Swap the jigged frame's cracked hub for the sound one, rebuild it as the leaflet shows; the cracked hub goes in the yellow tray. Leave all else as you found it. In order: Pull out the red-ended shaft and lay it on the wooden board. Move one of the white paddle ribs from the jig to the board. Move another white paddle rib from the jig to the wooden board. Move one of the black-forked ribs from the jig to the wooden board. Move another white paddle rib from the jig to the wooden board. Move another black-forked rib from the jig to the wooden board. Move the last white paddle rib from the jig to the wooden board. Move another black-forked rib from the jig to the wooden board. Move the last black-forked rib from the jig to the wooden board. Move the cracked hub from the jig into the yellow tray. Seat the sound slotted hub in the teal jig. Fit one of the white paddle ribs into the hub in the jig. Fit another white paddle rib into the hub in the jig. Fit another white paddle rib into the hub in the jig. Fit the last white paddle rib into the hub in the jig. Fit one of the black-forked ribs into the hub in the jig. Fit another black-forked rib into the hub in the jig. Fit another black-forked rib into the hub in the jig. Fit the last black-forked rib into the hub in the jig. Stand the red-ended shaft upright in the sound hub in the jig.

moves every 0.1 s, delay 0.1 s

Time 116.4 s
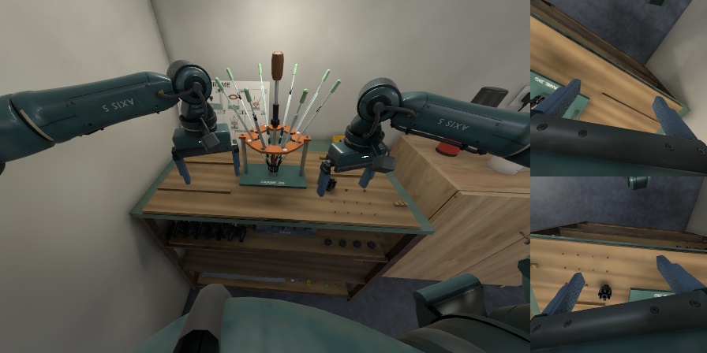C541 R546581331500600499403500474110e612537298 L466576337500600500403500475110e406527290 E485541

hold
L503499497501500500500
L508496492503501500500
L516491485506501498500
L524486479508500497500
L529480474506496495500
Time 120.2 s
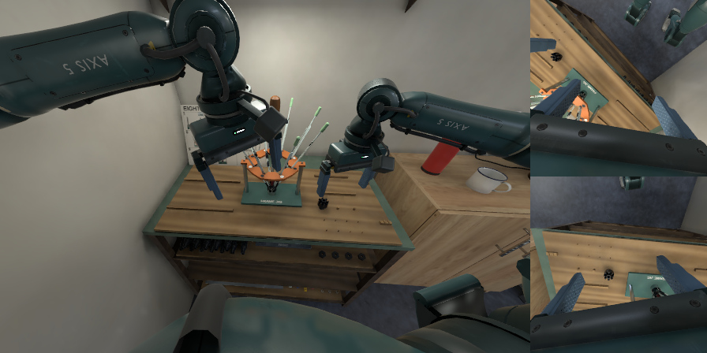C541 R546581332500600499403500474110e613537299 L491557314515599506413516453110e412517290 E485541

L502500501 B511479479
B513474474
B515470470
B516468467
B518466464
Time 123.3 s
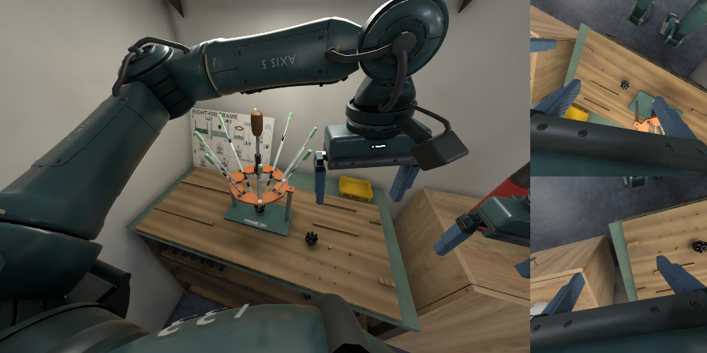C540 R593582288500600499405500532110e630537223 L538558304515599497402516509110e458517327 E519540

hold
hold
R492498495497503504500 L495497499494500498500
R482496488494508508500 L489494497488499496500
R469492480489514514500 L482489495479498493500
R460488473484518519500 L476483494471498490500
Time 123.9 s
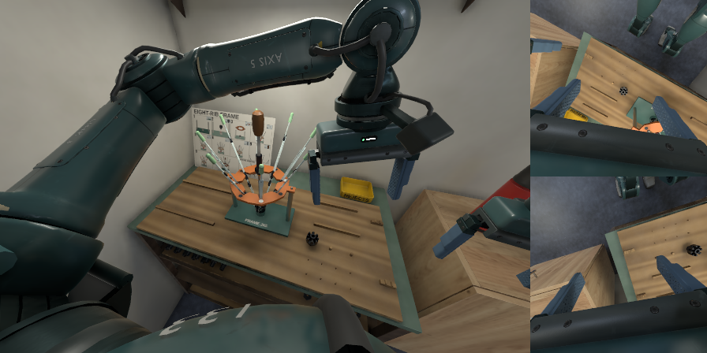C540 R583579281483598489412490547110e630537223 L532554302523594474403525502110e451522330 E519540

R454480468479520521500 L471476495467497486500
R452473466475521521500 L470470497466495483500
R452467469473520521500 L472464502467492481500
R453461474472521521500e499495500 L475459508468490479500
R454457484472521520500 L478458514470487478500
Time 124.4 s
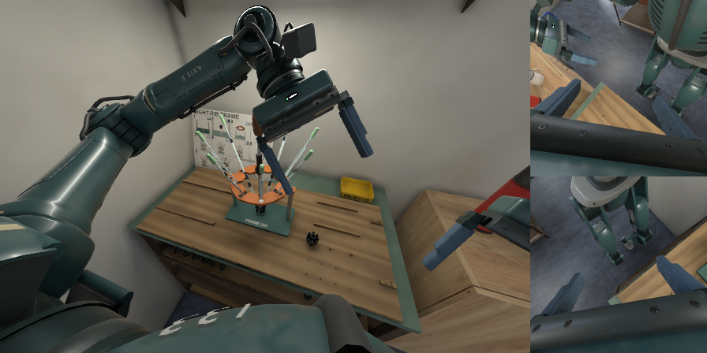C540 R560564267444575464438491578110e630536223 L518537303553556436416547471110e423542329 E519540

R455454494472522520500 L480459521472483478500e454526481
R458452504472523519500 L481461528474480479500
R461451511472523518500 L481465533477479481500
R465452519471523518500 L481469537478479483500
R470454526470523517500 L480473539480479485500
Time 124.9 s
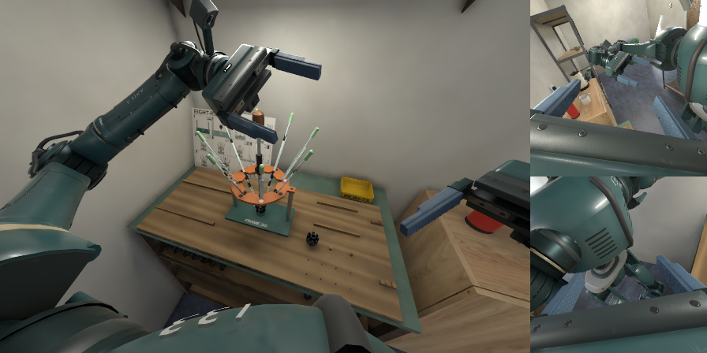C540 R539539270411531468474523594110e630536226 L507518319586501449455547424110e401554318 E519540

R476457532470523516500 L478478540481478488500
R480460537470523515500 L476482541482478489500
R485465542470522515500e498495508 L475485541483479490500
R490470545469522515500 L474487541484480490500
R494475547468522514500 L472488539484480491500
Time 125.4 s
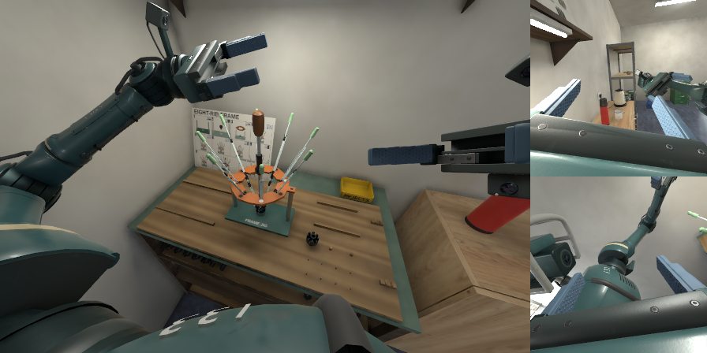C540 R529519290400495500497569572110e629534231 L494508341596472492498522403110e387556305 E519540

R498479548468521514500 L470490538483480491500
R501484547468520514500 L468490538481481490500
R503490546467520514500 L467492537480481488500
R504495544467519514500 L465493537478482487500
R505499541467518514500 L464496536475483485500
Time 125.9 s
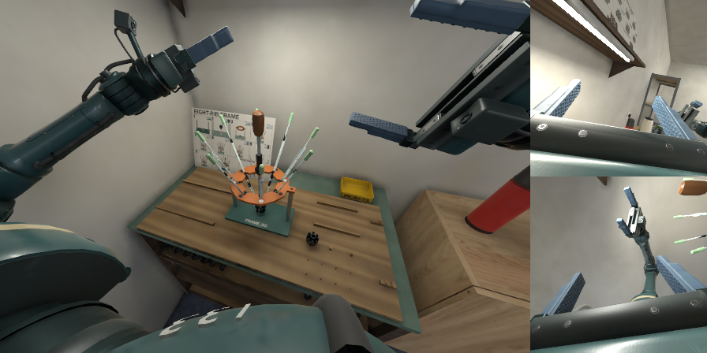C540 R529511314411484543492598520110e628531235 L476504362583460538534483408110e379554294 E519540

R504503536467516514500 L463501535472483483500
R503506530468515513500 L462508533470484482500
R500507523472513511500 L463514530469486481500e497509492
R497508517475511510500 L465521525468488479500
R494508511478509509500 L469529520467490479500
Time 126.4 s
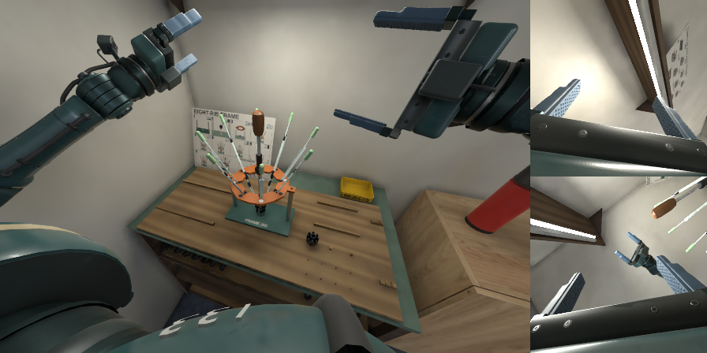C540 R529514329427498569469590470110e624520240 L455509379554471579539426446110e377557289 E519540

R492507506481507508500e493488509 L472534515467491480500
R489506502483505507500e493490510 L477539508467492480500
R487505500485503506500 L480544503467493480500
R487504499486503506500 L483549498466493481500e501514494
R487506498485504505500 L486553492465494482500e502514494
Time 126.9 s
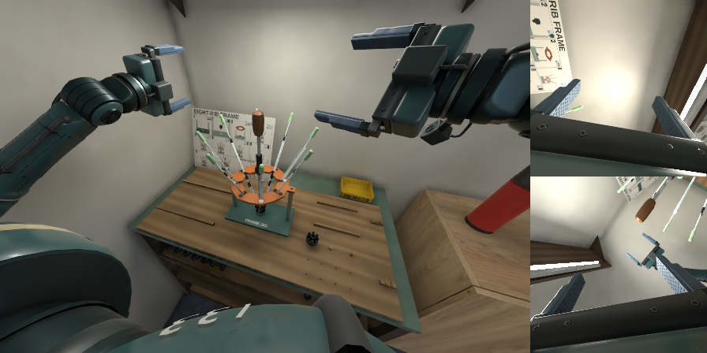C540 R523518330433512574454572447110e620514245 L443532382536509593508401507110e377562285 E519540

R487507498484505505500 L489555485464495484500e501513493
R487510498483506505500 L490557479463496485500
R489513499481508505500 L492557473463497485500
R491516499478510505500 L495557468463498486500
R493520498476513504500e483480510 L497555466463501486500
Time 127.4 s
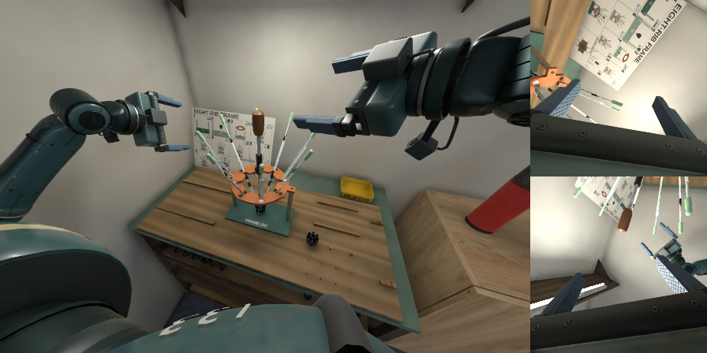C540 R517524330442532575440545434110e614506250 L438562369540557571479430568110e378571280 E519540

R495525497473516503500e480478511 L499553466465503485500
R498529494469519502500e477479512 L503550471469505484500
R501531489468521500500e476480512 L508546479474506483500
R502530483469520498500e476482511 L511540485479507482500
R501527479472518497500 L512534488483507483500
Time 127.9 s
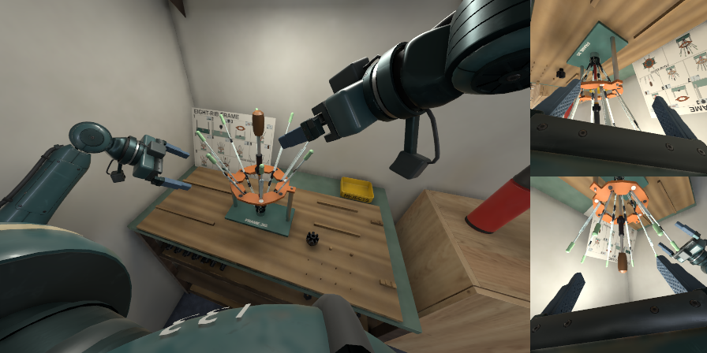C540 R516539324466571562417508445110e602495256 L441588355566569530473484595110e381581274 E519540

R501519481479513497500 L510525491488505487500
R501511487486508498500 L508515494493503492500
R501506493492504499500 L504507497496502496500
R500502498 L501502499
R499500500500500499500
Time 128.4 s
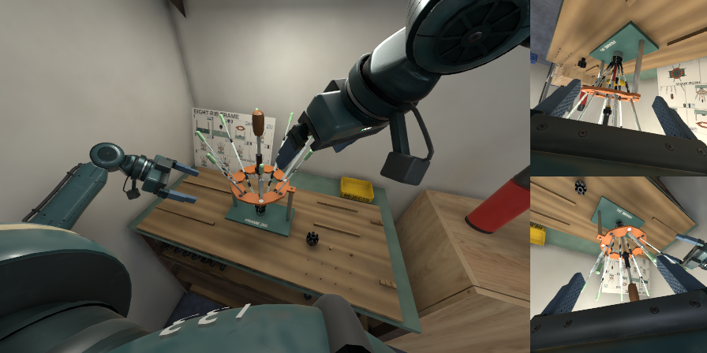C540 R517545318476585547410499456110e597493259 L444596352577561517478500598110e384586274 E519540

hold
R500500500
R500500501500500500460 L500500501501500499460
R498499505501500501460 L500499502501500496460
R494498511503500502460 L500499504502501490460
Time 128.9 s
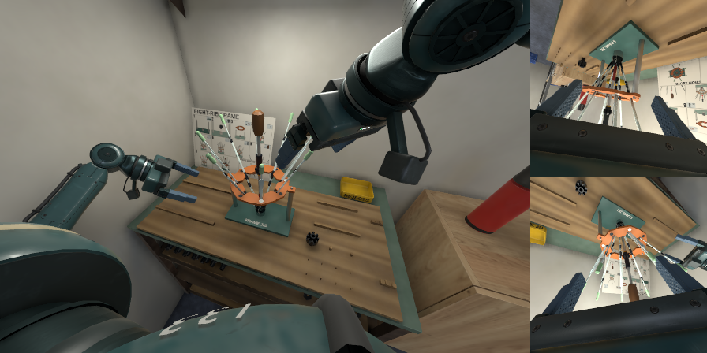C540 R516545319477584548410500456099e597493259 L444596352578559518478500598097e385587273 E519540

R489497519505501502460 L500497507504503481460
R484496527506501503460 L500495510506504473460
R482498531507501504460e483499514 L501494511506504469460
R482500532508501504463 L503494510506504467465
R484504529508501504500 L506493508506504467500
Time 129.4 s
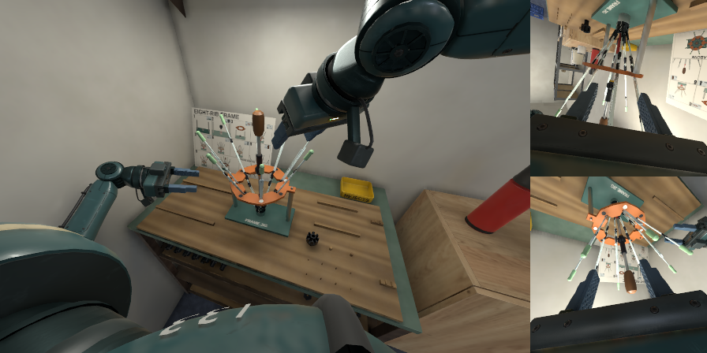C540 R507544335473576559409500458049e589493266 L446593357599507515485500599048e398600275 E519540

R486509526508500504500 L509493507505504467500
R489512522507499503500 L513491507504505466500
R491513519506499502500 L516490506504505467500
R492516518506500502500 L521488504503504473500
R492517517506499503500 L524486503501502480500
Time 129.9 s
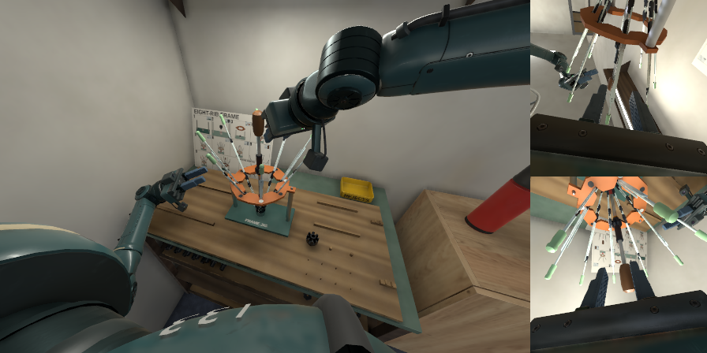C540 R502551345469568567409500458035e584498273 L453588360589454507492499600035e420609283 E519540

R492517516505499503500e494510511 L520487502500501489500
R493518515505499503500e493511511 L515490502
R493518515505499502500 L507495501
R493518515505499502500
R494514513504500502500
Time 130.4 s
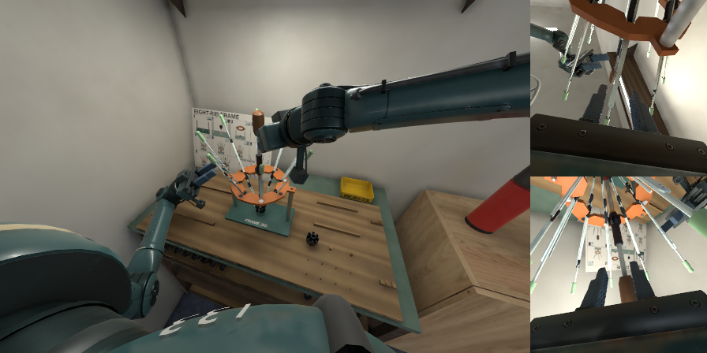C540 R497561354464560572410500456035e581505280 L460584361584446506493500600035e426611284 E519540

R496510508503500502500
R498505504
hold
hold
hold
R498503504
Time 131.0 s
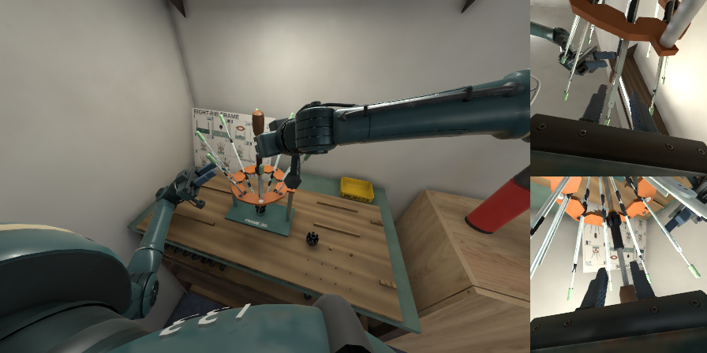C540 R496563356463557573410500456035e580509282 L460584361584446506493500600035e426611284 E519540

R494507509
R491511514500500499500
R490512516
R492509512
R495506507500500500466
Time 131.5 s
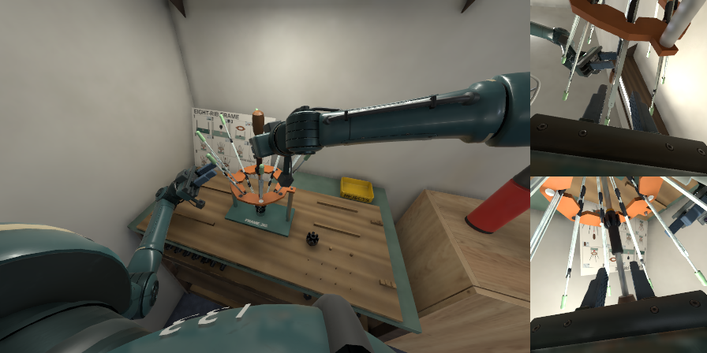C540 R492568362464557573410500456035e575513286 L460584361584446506493500600035e426611284 E519540

R497503504
R499502502
hold
hold
hold
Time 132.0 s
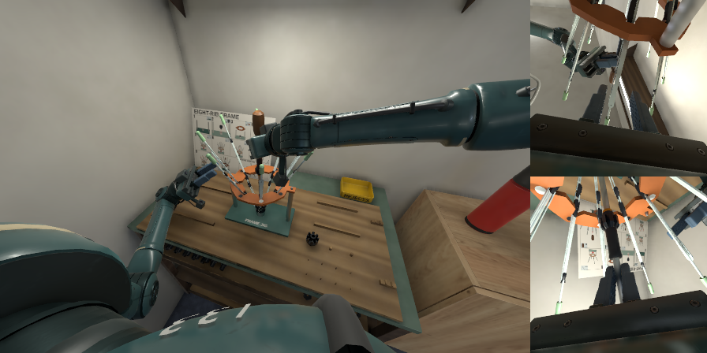C540 R491569364464557573410500456009e574514287 L460584361584446506493500600035e426611284 E519540

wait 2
R500499500
R500494500e498492497
R500487500
R499479500
R500473500
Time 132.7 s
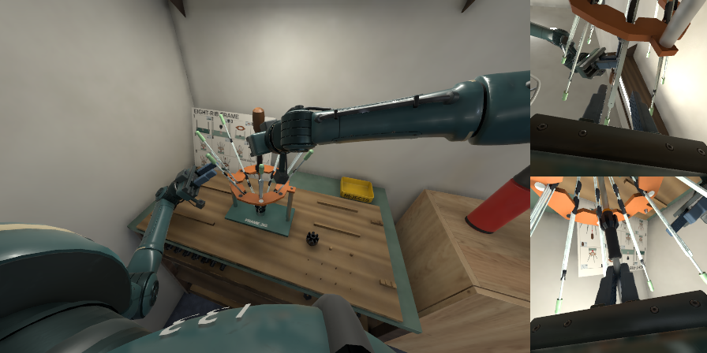C540 R491564364464558573410500456009e573510285 L460584361584446506493500600035e426610284 E519540

R500471499
R500471499e499483492
R500466500e498482491
R499460500e498483490
R500456500e499485490
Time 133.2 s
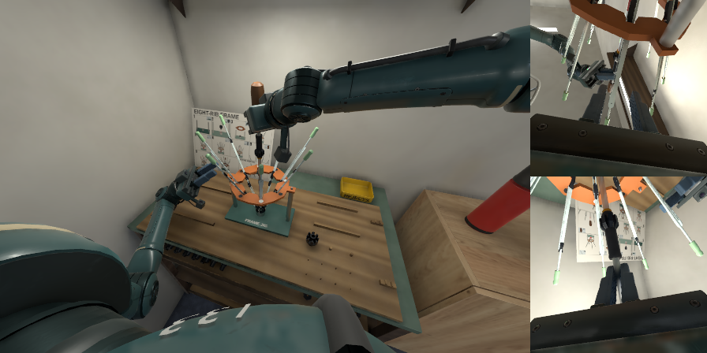C540 R491546364464558573410500456009e572501281 L460584361584446506493500600035e426610284 E519540

R500453500e499486491
R502455499500499500500e501489493
R504462499500498500500e503493494
R506472500500498500500e504496496
R505483500500498500500e503499498
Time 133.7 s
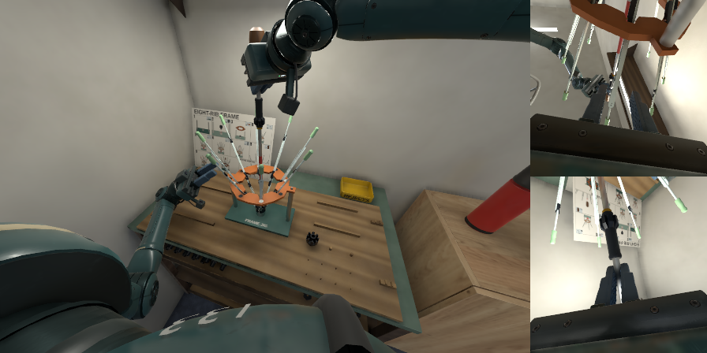C540 R493526363463558572411500454009e573496277 L460584361584446506493500600035e426610284 E519540

R503492500
hold
hold
hold
hold
R502496499
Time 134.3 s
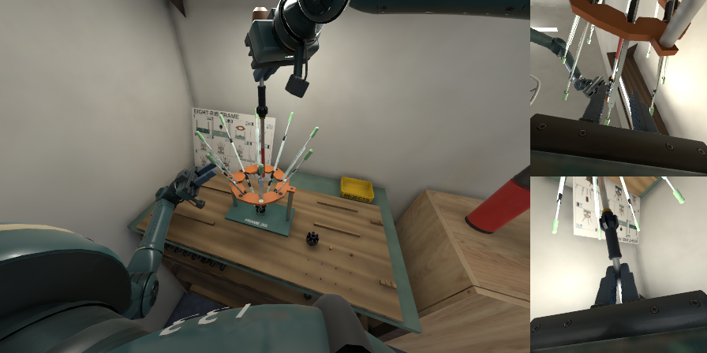C540 R494523363462558572412500453009e574496277 L460584361584446506493500600035e426610284 E519540

R505490499499498500500
R512480498498496499500
R520472498498493499500
R530467496497490498500
R539469493496486497500
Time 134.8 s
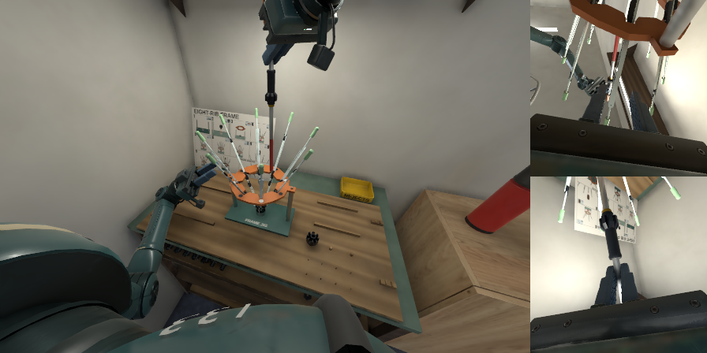C540 R502511362456561565417500444009e579498276 L460584361584446506493500600035e426610284 E519540

R545478493494481495500e517510499
R548489493493477493500e510511503
R545507492492474491500e503514507
R539524490492472489500e497515510
R533538486492471487500e497515510
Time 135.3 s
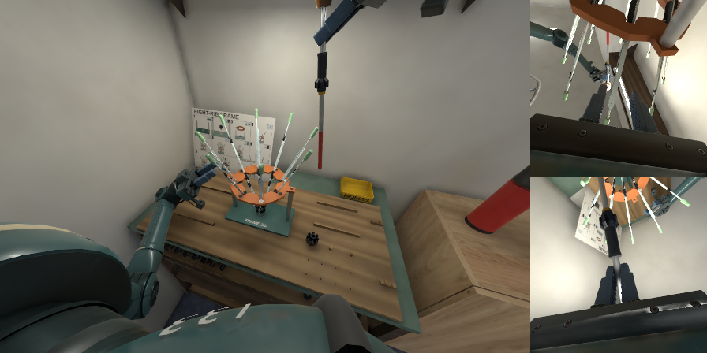C540 R527510358443575534449500414009e584504278 L460584361584446506493500600035e426610284 E519540

R527546481493472485500
R523550477495475485500
R521552475497477486500
R520551473498479487500e523517495
R518549471498480487500e523515492
